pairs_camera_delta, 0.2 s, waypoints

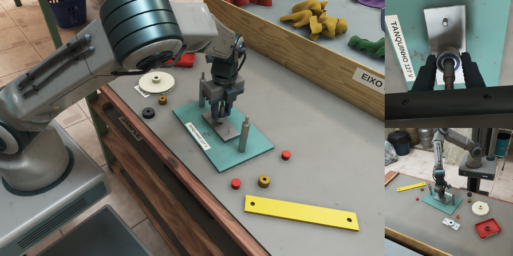R 87 -43 879, 1 71 71, 88 -34 33, 34. Base. Camera 661, 0 -71 -70

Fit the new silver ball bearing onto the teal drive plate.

position x=-1 y=+13 z=+13 rotation rx=+0.1 ry=-0.2 rz=+0.2 grip=-34 | base forward=+0 left=+0 turn_left=+0.0
